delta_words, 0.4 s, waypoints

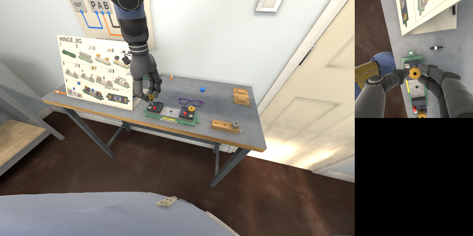R -121 326 422, 1 100 1, 46 -1 89, 19, tips 0 -21 176, 15 19 178, -15 20 178. Base. Camera 426, 0 75 66, 100 0 0

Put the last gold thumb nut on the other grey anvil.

R down 3 tipaway 0 close 15t500511496i500491497m500491497 B500500500
